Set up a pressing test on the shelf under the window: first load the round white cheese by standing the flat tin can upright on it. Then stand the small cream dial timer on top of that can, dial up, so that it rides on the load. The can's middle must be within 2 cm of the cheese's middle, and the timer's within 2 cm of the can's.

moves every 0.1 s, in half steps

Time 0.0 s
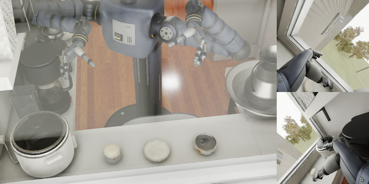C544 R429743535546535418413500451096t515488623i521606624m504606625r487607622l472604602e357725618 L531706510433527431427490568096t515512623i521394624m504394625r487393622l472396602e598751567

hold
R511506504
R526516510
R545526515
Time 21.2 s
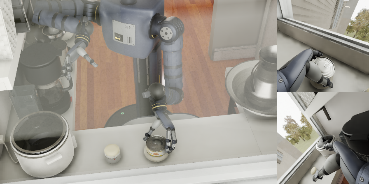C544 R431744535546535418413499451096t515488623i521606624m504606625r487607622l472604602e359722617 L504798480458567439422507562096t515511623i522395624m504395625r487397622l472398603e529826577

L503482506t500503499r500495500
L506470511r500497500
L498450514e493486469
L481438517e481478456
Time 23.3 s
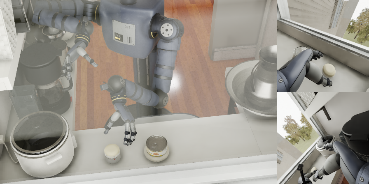C544 R431744535546535418413499451096t515488623i521606624m504606625r487607622l472604602e359722617 L464791483459567438420507559085t515501625i521402626m504401625r487401622l472401605e510817563

L481558473t500490500i500511500m500512500r500512500l500506503e531500491
L481556473t500490500i500512500m500512500r500512500l500508503e534494482
L484548476t500495500i500511500m500512500r500512500l500510502e529492481
L487538482t500496500i501500500m500505500r500505500l500508501e525490480
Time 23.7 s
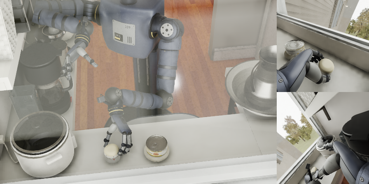C544 R431744535546535418413499451096t515488623i521606624m504606625r487607622l472604602e359722617 L460802477460567438420507559058t515489625i521416625m504416625r487416622l473411609e516816560

L490530485t500502500i500498500m500505500r500505500l500506500e521490480
L494518491t500493500i499504500m500501500l500505500e512492488
L497508494t500484498i499510499m500503499r500503500
Lt500477497i500513499m500504499
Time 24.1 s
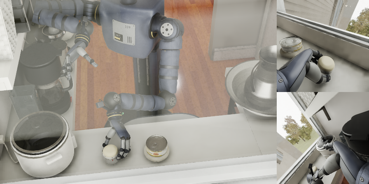C544 R431744535546535418413499451096t515488623i521606624m504606625r487607622l472604602e359722617 L459806476459567438420507559057t516489625i521417625m504418625r487421622l473419609e519815557

L500502500i500511499m500505499
Lt500478496i500513499m500508499r500503500l500503500
hold
hold
Lt499478497
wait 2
L502484502
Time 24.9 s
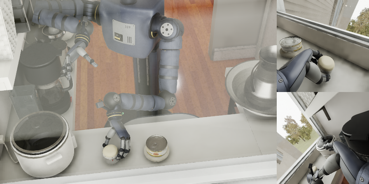C544 R431744535546535418413499451096t515488623i521606624m504606625r487607622l472604602e359722617 L459806476459567438420507559056t516488624i521417625m504418625r487424622l473422609e519815557

L505464503
L507440505
L509424509
L522416511500498500500e495474470
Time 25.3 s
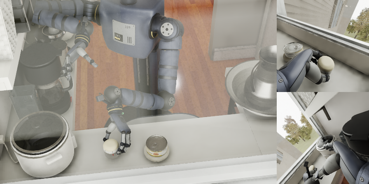C544 R431744535546535418413500451096t515488623i521606624m504606625r487607622l472604602e359722617 L460795477459567438420507559056t514488624i521417625m504418625r487424622l473422609e516812554

L540416510t503478497e507472468
L568436505e531484479
L587462502500498500500e551498492
L595482501e565506502
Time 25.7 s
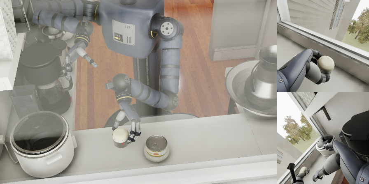C544 R431744535546535418413500451096t515488623i521606624m504606625r487607622l472604602e359722617 L473782478460567437419506558056t515488624i521417625m504418625r487424622l473422609e522809550

L593494501498498498500e569510511
L585502502e565512516
L577504502500498500500e559508517
L565502502
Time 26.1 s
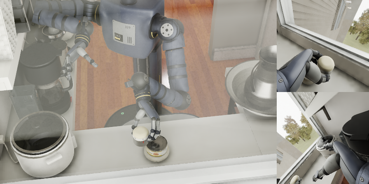C544 R431744535546535418413500451096t515488623i521606624m504606625r487607622l472604602e359722617 L492782478461567437418507557056t515488624i521417625m504418625r487424622l473422609e537811553

L553502504500498500500
L541504504
L529502503
L514500502
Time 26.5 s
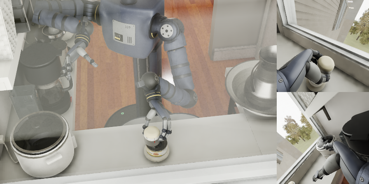C544 R431744535546535418413499451096t515488623i521606624m504606625r487607622l472604602e359722617 L501782479461567436418507557056t515488624i521417625m504418625r487424622l473422609e543812556

hold
hold
hold
L509510503
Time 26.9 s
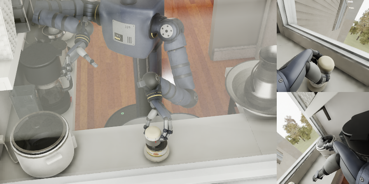C544 R431744535546535418413500451096t515488623i521606624m504606625r487607622l472604602e359722617 L502783479462567436418507557056t515488624i521417625m504418625r487424622l473422609e544812556

L515520504
L515522504
L509518505
L505516503
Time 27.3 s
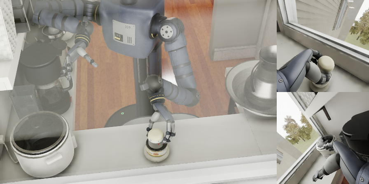C544 R431744535546535418413499451096t515488623i521606624m504606625r487607622l472604602e359722617 L505787480462567436418507557056t515488624i521417625m504418625r487424622l473422609e547814561

L502512502e511502506
Le509500503
hold
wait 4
L500500500t501489499i499507500m500504500
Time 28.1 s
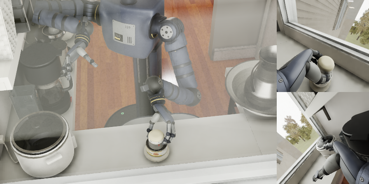C544 R431744535546535418413499451096t515488623i521606624m504606625r487607622l472604602e359722617 L505789480462567436418507557056t515488624i521417625m504418625r487424622l473422609e548815562

L500502500t499500500i500501500m500501500
Lt500502500i500499500m500499500r500498500l500498500
L500498502t500502500i500497500m500497500r500497500l500497500
L500496500t501503500i500496500m500496500r500495500l500495500
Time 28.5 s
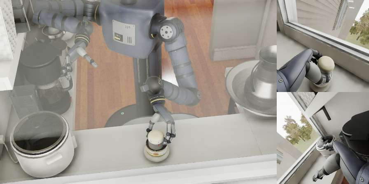C544 R431744535546535418413499451096t515488623i521606624m504606625r487607622l472604602e359722617 L505789480462567436418507557060t514491624i521415625m504416625r487422622l473420609e548815562

L500496500t501508500i500492500m500492500r500488500l500490500
L500496500t501516499i500486500m500485500r500482500l500482496
L500492502t500517499i500484499m500483500r500481500l500482494
L503484508i500490499l500489495
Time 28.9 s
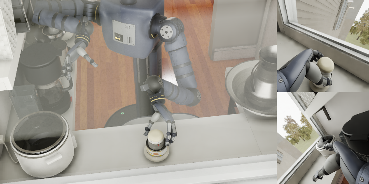C544 R431744535546535418413499451096t515488623i521606624m504606625r487607622l472604602e359722617 L505788480462567436418507557091t515506624i521400625m503401626r487404622l473402606e548814561

L508474515r500491500l499495497
L514456522
L517440530498504500500
L521430531493512505500t500499500e518480485
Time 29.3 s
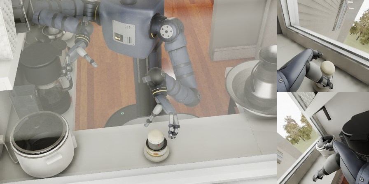C544 R431744535546535418413499451096t515488623i521606624m504606625r487607622l472604602e359722617 L508779484461566436418507557096t515511623i521396625m503396625r487395622l473400605e548812558

L523430531489520510500
L523436529489522510500
L518446525491520508500
L513456518493514505500
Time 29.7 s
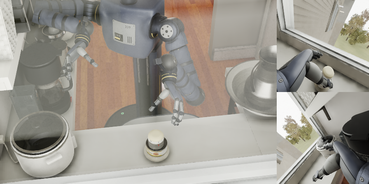C544 R431744535546535418413499451096t515488623i521606624m504606625r487607622l472604602e359722617 L512765491448559438427507568096t515510623i521396625m503396625r487395622l473400605e552810557

L508466515495508505500
L506480509496504503500
hold
hold
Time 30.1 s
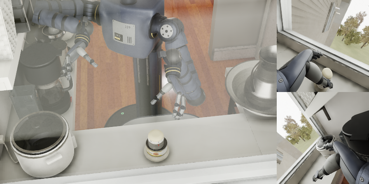C544 R431744535546535418413499451096t515488623i521606624m504606625r487607622l472604602e359722617 L513760493444556439430507571096t515510623i521396625m503396625r487395622l473400605e552808556

hold
hold
hold
hold
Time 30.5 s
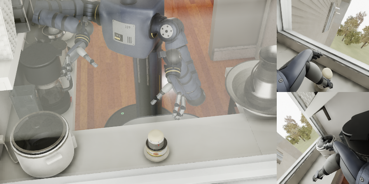C544 R431744535546535418413499451096t515488623i521606624m504606625r487607622l472604602e359722617 L513760493444556439430507571096t515510623i521396625m503396625r487395622l473400605e552809556

hold
hold
hold
hold
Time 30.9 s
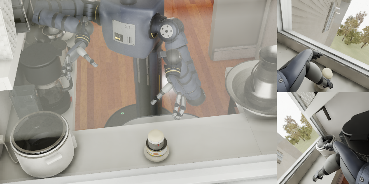C544 R431744535546535418413499451096t515488623i521606624m504606625r487607622l472604602e359722617 L513760493444556439430507571096t515510623i521396625m503396625r487395622l472400605e552809556

done
